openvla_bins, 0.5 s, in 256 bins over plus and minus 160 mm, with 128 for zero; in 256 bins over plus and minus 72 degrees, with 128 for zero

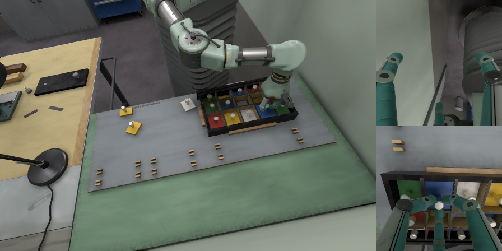R 318 -79 710, 10 52 85, -94 -22 25, 14, tips 0 -16 146, 13 7 146, -14 7 146. L 291 -592 705, 32 17 93, -64 76 8, 142, tips 0 82 147, 71 -41 147, -71 -41 147. Base. Camera 679, -11 -51 -85

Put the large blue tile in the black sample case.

129 133 137 128 128 128 1 128 128 128 128 128 128 128 128 128 128 128 128 128 128 128 255 128 128 128 128 128 128 128 128 128 128 128 128
